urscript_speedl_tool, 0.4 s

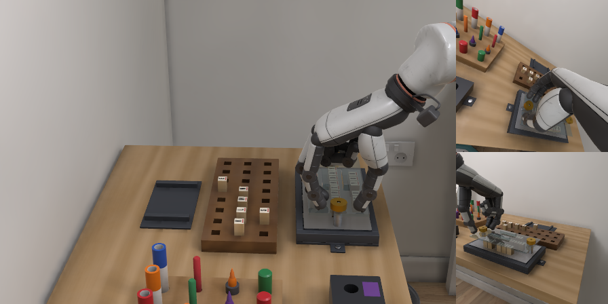R 176 564 966, -1 100 2, -95 -2 31, 41, tips 21 35 176, 34 98 178, 9 98 178, -14 57 93, -31 57 82. Base. Camera 642, -1 44 90, 100 2 0

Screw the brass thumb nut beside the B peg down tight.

speedl(in_tool([-0.003, 0.004, -0.001, -0.01, 0.02, -0.20]), a=5)
rq_move(175)
set_thumb([0.001, -0.004, -0.001])
set_index([0.000, 0.000, 0.000])
set_middle([0.000, 0.000, 0.000])
set_ring([0.000, 0.000, 0.000])
set_little([-0.001, -0.003, 0.005])
set_base([0.000, 0.000, 0.000])
